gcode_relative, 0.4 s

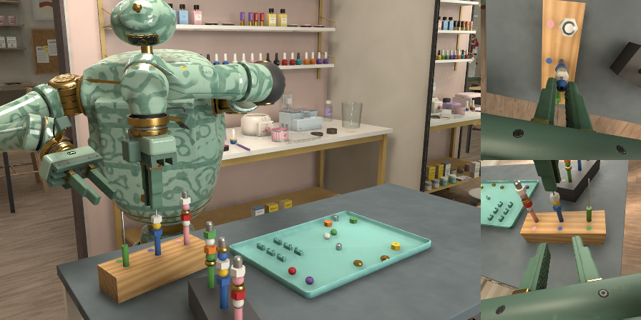R 554 25 141, 39 77 -50, 89 -45 1, 30. L 616 144 153, -1 0 -100, 76 64 -1, 13. Base. Camera 1378 374 410, -97 -9 -23, -9 100 -1

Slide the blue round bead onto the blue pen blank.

T2 G91 G1 X0.5 Y-0.1 Z-13.7 A0.0 B0.1 C0.0 S28.0
